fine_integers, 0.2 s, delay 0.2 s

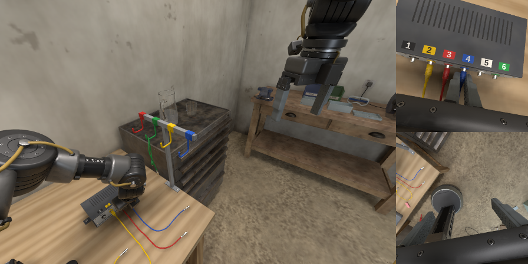R 391 -354 481, 0 0 -100, 0 -100 0, 110. L 604 146 34, 39 28 -88, 59 -81 0, 10. Base. Camera 136 -26 635, 81 -25 -53, -29 -96 0
39121,-35358,48113,-31400,14,-31,11000,60441,14629,3398,-27644,-9015,-7047,960,0,0,0

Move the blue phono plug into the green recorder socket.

39109,-35348,48121,-31402,14,-33,11000,58781,13362,3361,-27655,-9012,-7049,0,31,0,12
